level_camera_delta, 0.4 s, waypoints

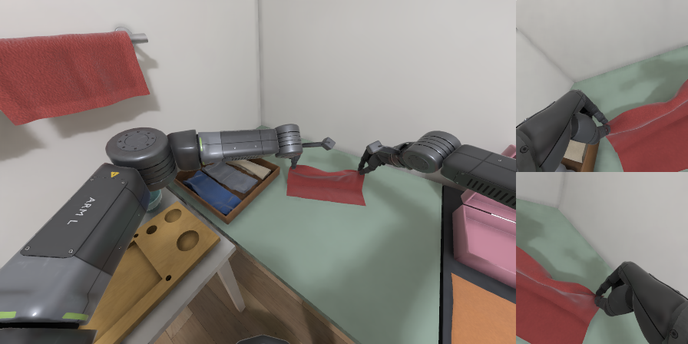R 344 400 449, -12 97 19, 15 -17 97, 0, tips 14 38 124, 17 52 126, 7 45 63, -10 43 56, -22 42 51. L 116 400 491, 12 98 14, -14 16 -98, 0, tips 15 -36 125, 17 -50 125, 7 -45 62, -10 -43 56, -22 -42 51. Base. Head 12 32. Camera 1263, -2 66 75, 100 4 0

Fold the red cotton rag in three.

R500502503499500500501t504522491i503480491m500499501r500500500l501499501 L501502503498500499500t502475490i505522489m500500500r500500500l500500500 B500500500
